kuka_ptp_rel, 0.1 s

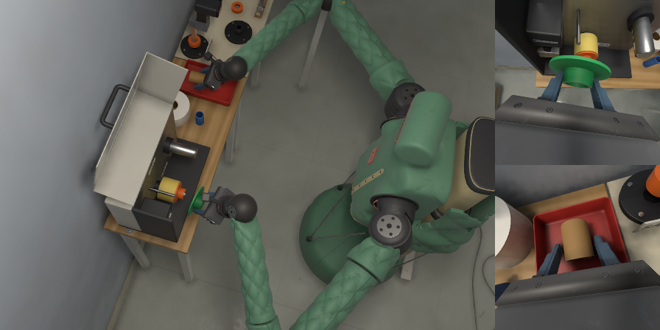R joints 89 54 -91 114 -131 72 71, 851 -249 5, 68 -4 -73, -6 -100 0, 61. L joints 68 63 -44 129 -112 88 44, 697 295 173, 65 -16 -74, -23 -97 0, 51. Torso joints 463. Base. Camera 538 778 1768, 3 -38 -93, -97 -22 6

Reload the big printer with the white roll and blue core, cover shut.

R: PTP_REL {A1 -0.79, A2 0.00, A3 1.53, A4 0.03, A5 0.13, A6 0.76, A7 -0.69}
L: PTP_REL {A1 0.43, A2 -0.17, A3 0.16, A4 -0.17, A5 0.35, A6 0.40, A7 -0.08}
L: GRIP(40.8)
SET_torso({t1 -4.8})
